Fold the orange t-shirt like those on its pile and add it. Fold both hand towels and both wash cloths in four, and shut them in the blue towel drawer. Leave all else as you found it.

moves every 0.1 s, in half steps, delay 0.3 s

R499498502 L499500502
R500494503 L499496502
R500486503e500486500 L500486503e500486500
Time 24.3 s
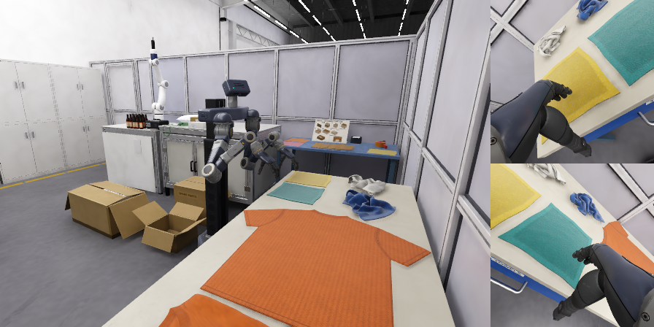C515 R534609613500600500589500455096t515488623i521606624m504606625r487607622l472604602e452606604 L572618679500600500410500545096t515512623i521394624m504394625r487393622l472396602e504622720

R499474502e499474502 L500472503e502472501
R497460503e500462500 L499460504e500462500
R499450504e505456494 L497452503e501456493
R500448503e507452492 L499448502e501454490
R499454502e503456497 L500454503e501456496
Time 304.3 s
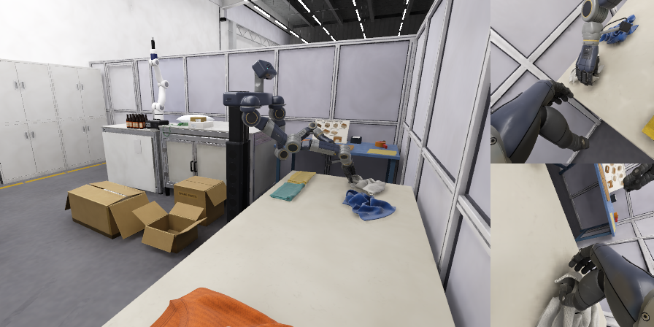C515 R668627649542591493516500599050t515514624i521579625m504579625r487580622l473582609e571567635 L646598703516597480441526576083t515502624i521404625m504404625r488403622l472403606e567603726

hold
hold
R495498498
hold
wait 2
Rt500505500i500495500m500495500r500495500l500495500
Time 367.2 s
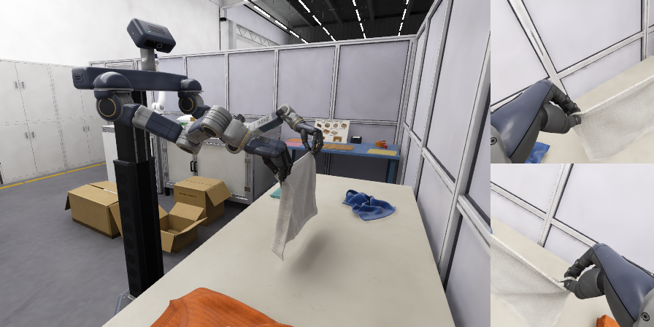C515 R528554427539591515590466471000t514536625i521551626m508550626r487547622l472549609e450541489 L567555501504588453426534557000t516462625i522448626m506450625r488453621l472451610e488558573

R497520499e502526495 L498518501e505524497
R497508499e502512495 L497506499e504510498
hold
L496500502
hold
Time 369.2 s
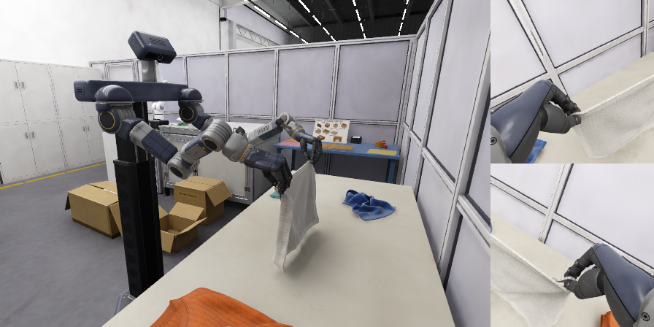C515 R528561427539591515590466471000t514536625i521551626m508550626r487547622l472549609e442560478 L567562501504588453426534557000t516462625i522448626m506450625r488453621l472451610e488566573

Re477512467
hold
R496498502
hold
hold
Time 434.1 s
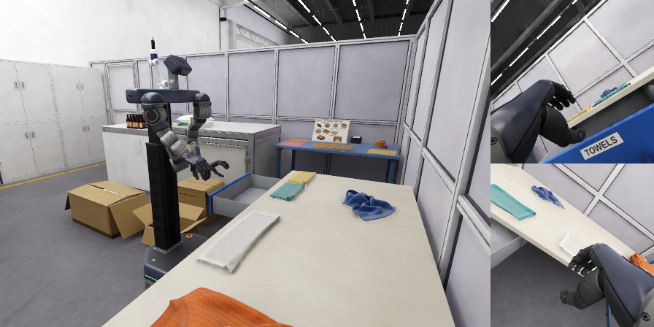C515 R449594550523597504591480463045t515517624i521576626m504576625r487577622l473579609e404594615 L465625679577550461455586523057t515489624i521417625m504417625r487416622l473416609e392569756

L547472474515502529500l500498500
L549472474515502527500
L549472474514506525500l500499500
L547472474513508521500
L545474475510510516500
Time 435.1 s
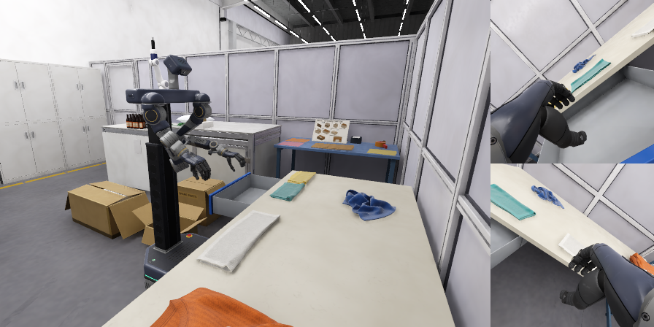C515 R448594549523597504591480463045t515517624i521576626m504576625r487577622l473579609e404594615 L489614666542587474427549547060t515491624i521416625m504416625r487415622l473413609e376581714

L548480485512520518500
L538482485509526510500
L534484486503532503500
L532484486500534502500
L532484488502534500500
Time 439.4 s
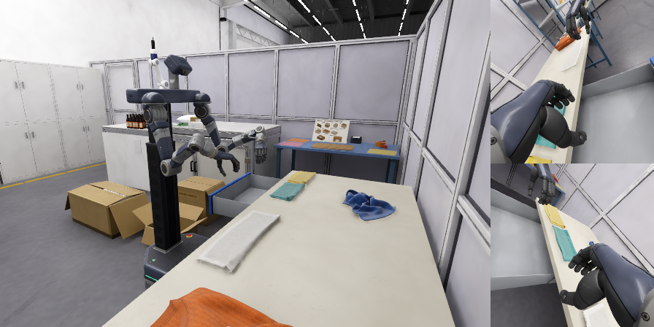C515 R480595573526596512583472549045t515517624i521576626m504576625r487577622l473579609e396594591 L520601655499596474505526596060t515491624i521416625m504416625r487415622l473413609e458592703

R495514512500492502500e493498489
R496510507500494502500e497500495
Re499500496
R499500502
hold
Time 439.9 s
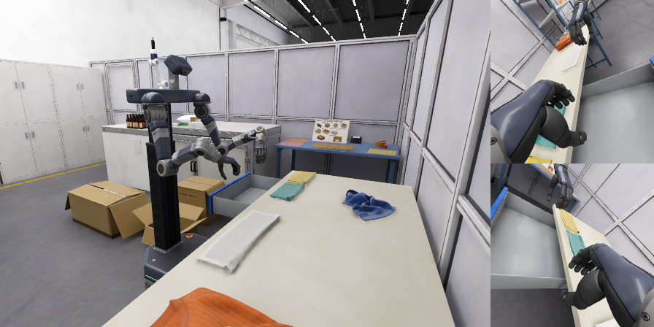C515 R479601578521597515577474558045t515517624i521576626m504576625r487577622l473579609e394594588 L520601655499596474505526596060t515491624i521416625m504416625r487415622l473413609e458592703

hold
hold
E492506
E471523
E448541
E439548
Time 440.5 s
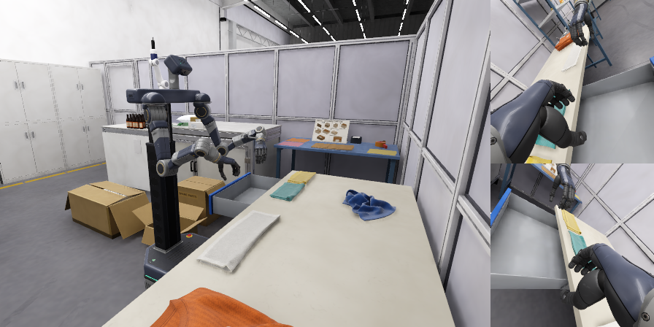C515 R479601578520597515577474558045t515517624i521576626m504576625r487577622l473579609e394594588 L520601655499596474505526596060t515491624i521416625m504416625r487415622l473413609e458592703

E453538
hold
hold
hold
hold
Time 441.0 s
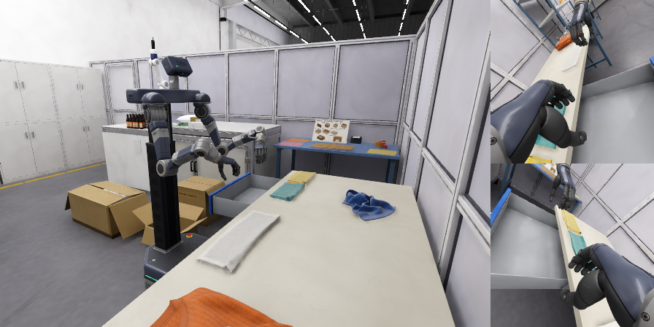C515 R479601578520597515577474558045t515517624i521576626m504576625r487577622l473579609e394594588 L520601655499596474505526596060t515491624i521416625m504416625r487415622l473413609e458592703

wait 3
B501501500
B502503500
B503506500
B504506500
hold
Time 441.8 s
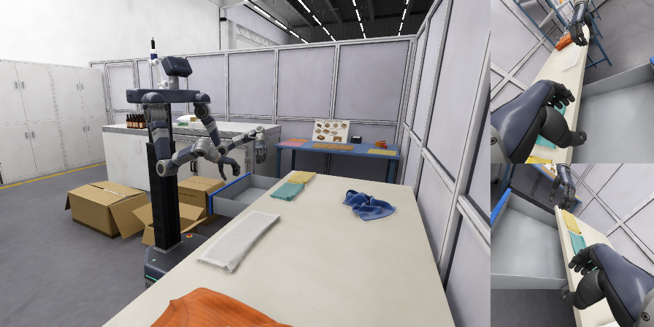C515 R480601578520597515577474558045t515517624i521576626m504576625r487577622l473579609e394594588 L520601655499596474505526596060t515491624i521416625m504416625r487415622l473413609e459592704

hold
hold
hold
hold
hold
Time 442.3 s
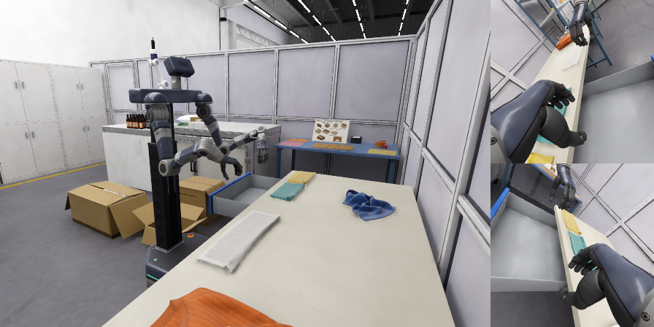C515 R482601579520597515577475559045t515517624i521576626m504576625r487577622l473579609e396594589 L522601656499596474505526596060t515491624i521416625m504416625r487415622l473413609e460592705

hold
hold
hold
hold
hold
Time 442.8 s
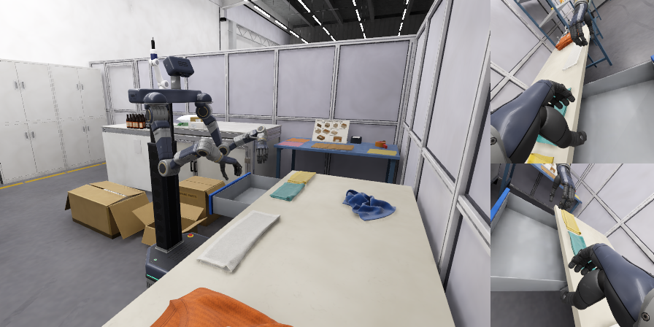C515 R482601579520597515577474558045t515517624i521576626m504576625r487577622l473579609e396594589 L522601656499596474505526596060t515491624i521416625m504416625r487415622l473413609e460592705

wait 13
E500499
E500490
E500480
E500478
hold
hold
hold
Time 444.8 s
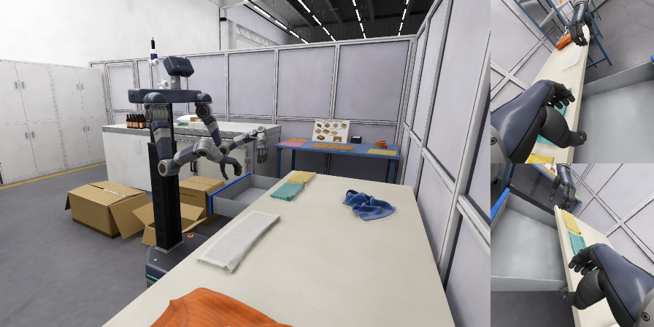C515 R482601579520597515577474558045t515517624i521576626m504576625r487577622l473579609e396594589 L522601656499596474505526596060t515491624i521416625m504416625r487415622l473413609e460592705

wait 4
B502500500
B510500500
B522500500
B533500500
B542500500
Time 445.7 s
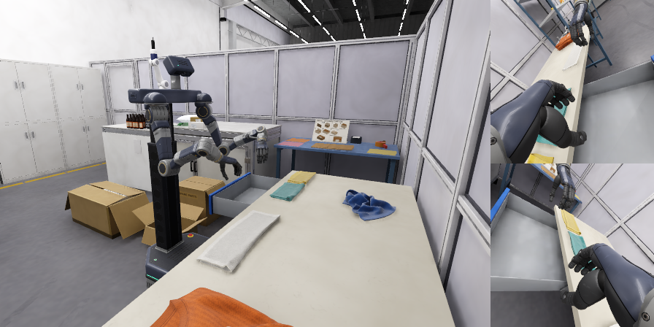C515 R482601579521597515577474558045t515517624i521576626m504576625r487577622l473579609e397594588 L522601656499596474505526596060t515491624i521416625m504416625r487415622l473413609e462592704

B548500499
B550500499
B548500500
B544500500
B537500500
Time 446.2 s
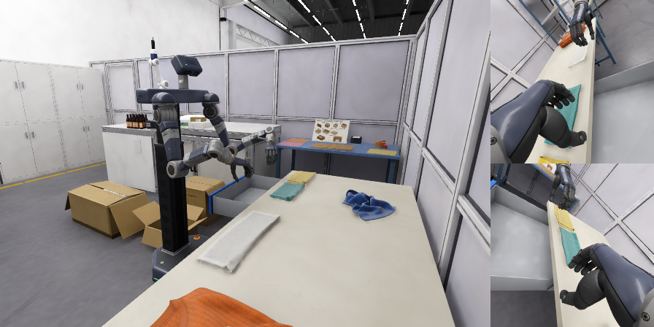C515 R501602569520597515577475558045t515517624i521576626m504576625r487577622l473579609e417594577 L541602645499596474505526596060t515491624i521416625m504416625r487415622l473413609e482592693

B527500500
B515500500
B504503500
B499511500
B499524500
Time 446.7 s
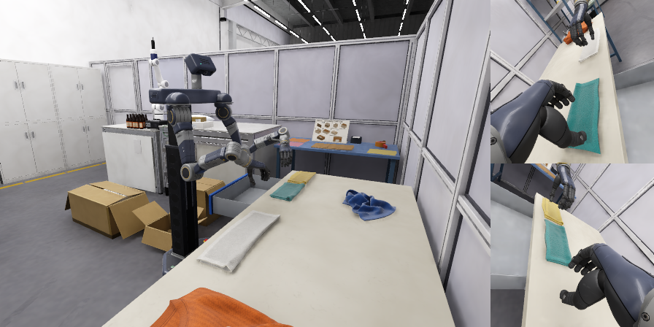C515 R519602559520597516577475558045t515517624i521576626m504576625r487577622l473579609e432594569 L559602636499596474505526596060t515491624i521416625m504416625r487415622l473413609e497592684

B500537500
B500548500
B500556501
B500559501
B500559501
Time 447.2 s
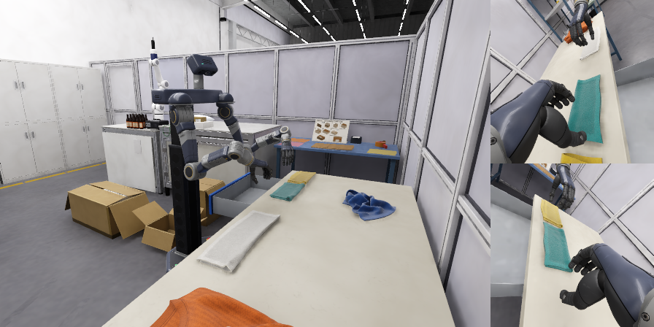C515 R523601569521597516577474558045t515517624i521576626m504576625r487577622l473579609e440594582 L564601646499597474505526596060t515491624i521416625m504416625r487415622l473413609e504592698

B500556500
B500550500
B500540500
B500529501
B500516501
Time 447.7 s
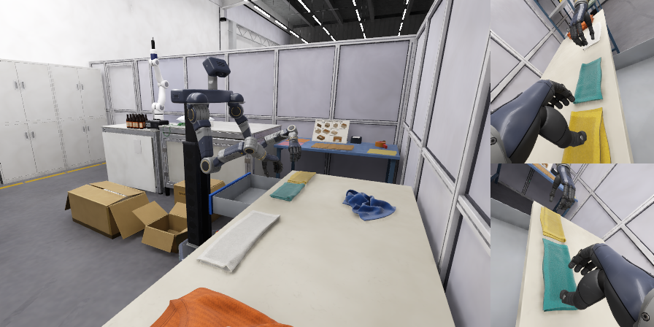C515 R539601598520597515577475559045t515517624i521576626m504576625r487577622l473579609e455594610 L580601675499596473505527596060t515491624i521416625m504416625r487415622l473413609e519592725

hold
hold
hold
hold
hold
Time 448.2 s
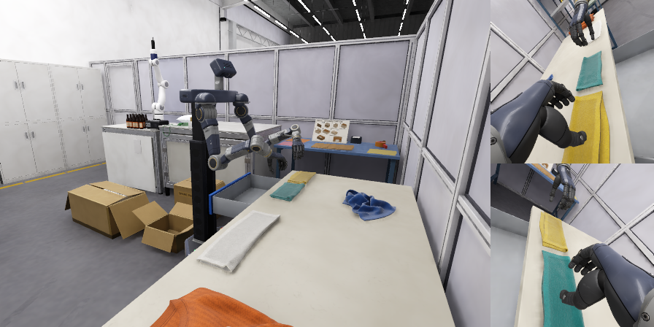C515 R544601608520597515577475559045t515517624i521576626m504576625r487577622l473579609e459594617 L585601684499596473505527596060t515491624i521416625m504416625r487415622l473413609e523592732

hold
hold
hold
hold
hold
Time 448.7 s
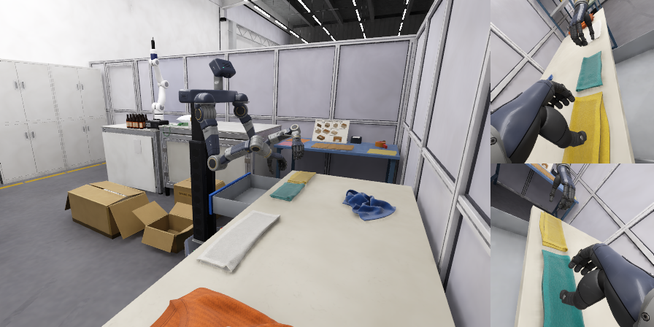C515 R545601607520597515577475559045t515517624i521576626m504576625r487577622l473579609e459594617 L585601684499596474505526596060t515491624i521416625m504416625r487415622l473413609e523592732

R518518504493486504500t500492500i500508500m500508500r500508500l500508500
R540538506487474509500
R547544507485470510500
R546544505484468509500
R544542506484468509500
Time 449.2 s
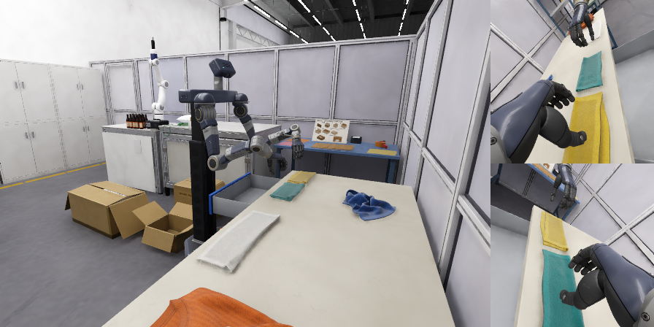C515 R547604608517598514573478565052t515514624i521581626m504580625r487581622l473584609e463591614 L584601684499596474505526596060t515491624i521416625m504416625r487415622l473413609e523592732

R540538506486472508500
R522522504491482505500
R505506502
R498500501499500498500
hold
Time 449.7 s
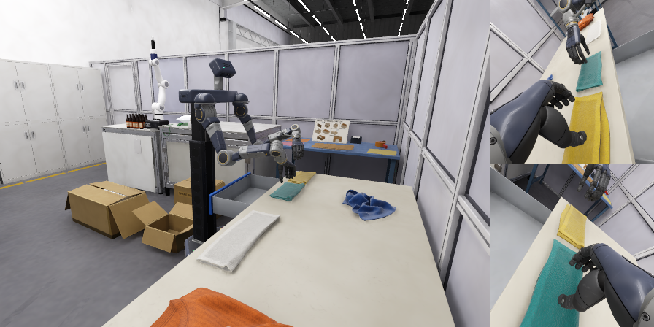C515 R559616609506600504553494584060t515509624i521584626m504584625r487585622l473587609e476583608 L585601684499596474505526596060t515491624i521416625m504416625r487415622l473413609e523592732

R500502500
R512520501495492503500
R522540502491486505500
R517552502493490504500
R505554502
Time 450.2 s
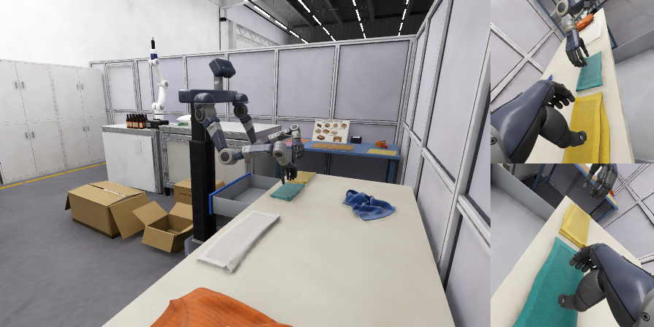C515 R560617608506600502552495585060t515509624i521584626m504584625r487585622l473587609e477582608 L584601684499596474505526596060t515491624i521416625m504416625r487415622l473413609e523592732

R498538501
R496518500499498498500
R496510502
R498510501500500500500
R498510501
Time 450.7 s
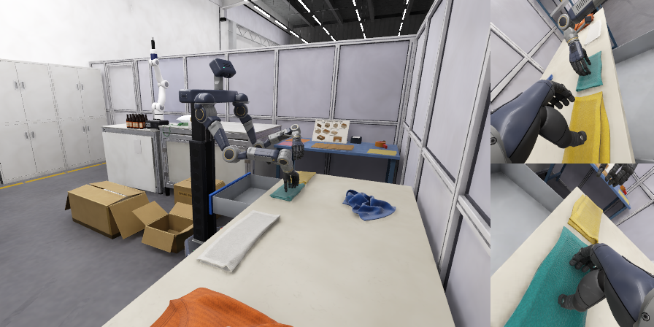C515 R563629609503600499546500589060t515509624i521584626m504584625r487585622l473587609e480580608 L585601684499596474505526596060t515491624i521416625m504416625r487415622l473413609e523592732

hold
R496508500i501501500m500501500
hold
hold
Rt500505500i500496500m500496500r500496500l500496500
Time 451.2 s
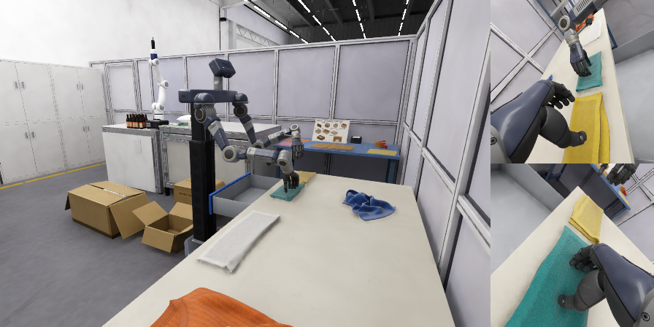C515 R563630609504600499546500589060t515509624i521584625m504584625r487585622l473587609e480580608 L584601684499596474505526596060t515491624i521416625m504416625r487415622l473413609e523592732

Ri500495500m500495500r500495500l500495500
Rt500505500r500495500l500495500
Rt500505500i500495500m500495500r500495500l500495500
Rt500505500i500495500m500495500r500495500l500495500
Ri500495500r500495500l500495500
Rt500505500i500495500m500496500r500495500l500495500
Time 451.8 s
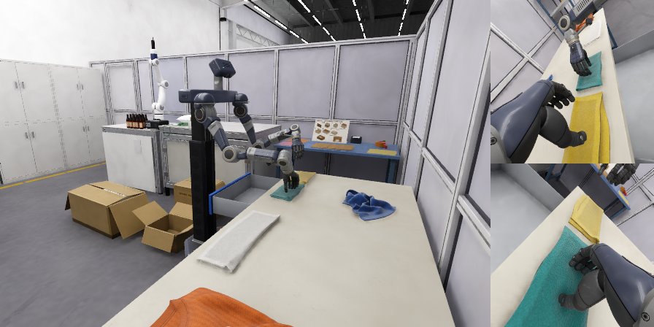C515 R563630609504600499546500589054t515511624i521581625m504580625r487579622l473580609e480580609 L585601684499596474505526596060t515491624i521416625m504416625r487415622l473413609e523592732

Rt500505500i500495500m500496500r500494500l500495500
Ri500495500m500496500r500494500l500495500
Rt501505500i500495500m500496500r500494500l500495500
Rt501505500i500495500m500496500r500494500l500495500
Rt501505500i500495500m500496500r500494500l500495500
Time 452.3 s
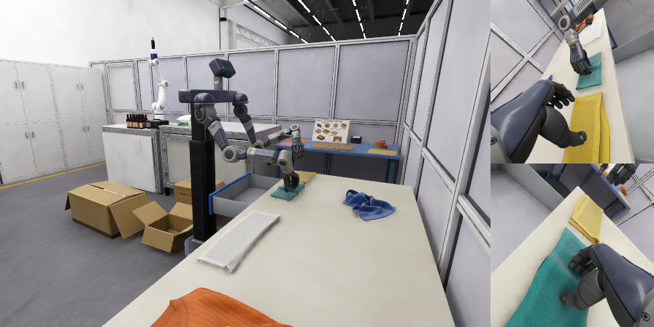C515 R563630609504600499546500589044t514515624i521575625m504574625r487571622l473572609e480580608 L585601684499596474505526596060t515491624i521416625m504416625r487415622l473413609e523592732

Rt500506500i500495500m500496501r500494500l500495500
Rt500506500i500495500m500496501r500494500l500495500
Rt500506500i500495500m500496500r500494500l500495500
Rt501506500i500494500m500495500r500494499l500495500
Rt501506500i500494500m500495500r500494499l500495500
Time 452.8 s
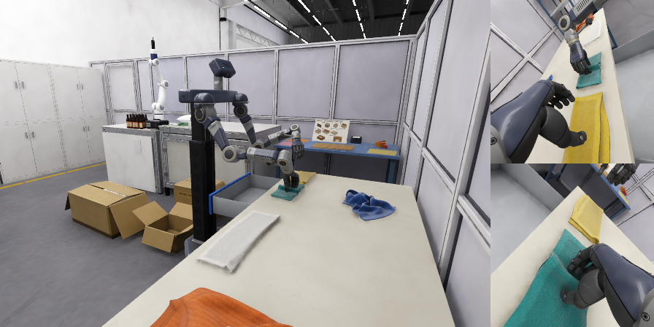C515 R563630609504600498546500589034t514520624i521569626m504568625r487562622l472564609e480580608 L585601684499596474505526596060t515491624i521416625m504416625r487415622l473413609e523592732

Rt501507500i500494500m500495500r500494500l500495500
Rt500507500i500494500m500495500r500495500l500495500
Rt500507500i500494500m500495500r500495500l500495500
Rt500508499i500493499m500495500r500494500l500494500
Rt500506499i500493499m500495500l500494500
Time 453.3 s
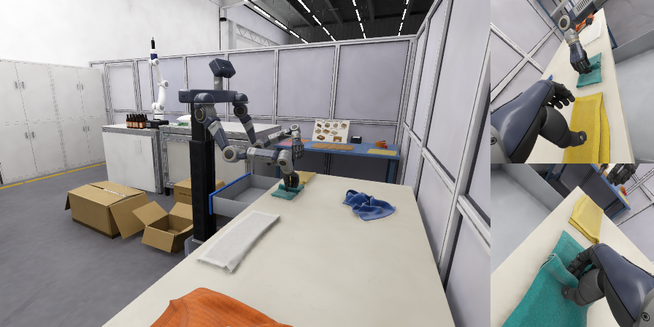C515 R563630609504600498546500589021t515526625i521561626m504561625r487553622l472556609e480580608 L585601684499596474505526596060t515491624i521416625m504416625r487415622l473413609e523592732

Rt501504499i500493499m500495500
Ri500494500m500494500
Ri500498499m500494499
Rm500493499
Rm500493499
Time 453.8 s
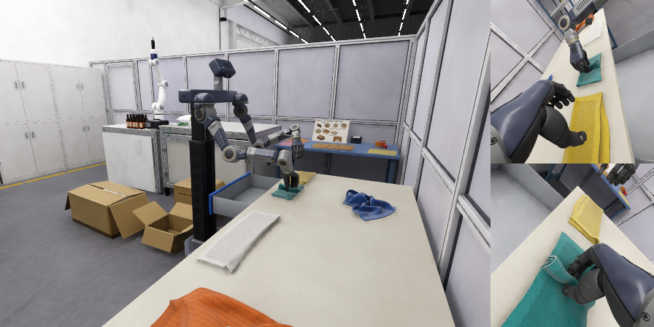C515 R563630609504600498546500589014t515527625i521555626m504555626r487548622l472549609e480580608 L585601684499596474505526596060t515491624i521416625m504416625r487415622l473413609e523592732

Rt501513497i500494498m500497498
Rt502527492i499486496m500495496
Rt504539484i499480492m501491494
Rt505540481i498479490m501490494
Ri499479490m501489494
